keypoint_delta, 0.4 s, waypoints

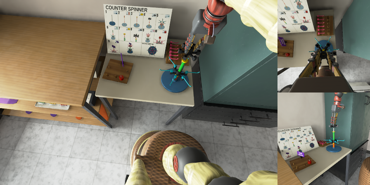R 243 433 428, 3 98 21, 99 0 -13, 25. Base. Camera 731, 0 91 42, 100 0 0

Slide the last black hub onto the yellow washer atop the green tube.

R501517499523501497475501504 B500500500
